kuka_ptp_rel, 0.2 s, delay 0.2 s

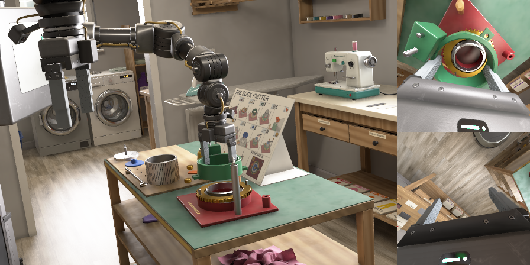R joints -15 128 14 116 -68 30 131, 397 -494 426, 0 0 -100, 0 100 0, 110. L joints 85 17 -109 77 -69 0 18, 573 174 127, -1 0 -100, 74 -67 0, 99. Torso joints 914. Base. Camera 676 -1294 557, -10 97 -22, 99 8 -10

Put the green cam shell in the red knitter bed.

R: PTP_REL {A1 -0.05, A2 -0.08, A3 -0.11, A4 -0.19, A5 0.00, A6 -0.02, A7 -0.24}
L: PTP_REL {A1 -0.54, A2 -0.48, A3 -0.21, A4 -0.85, A5 0.37, A6 -0.13, A7 -0.29}
L: GRIP(110.0)
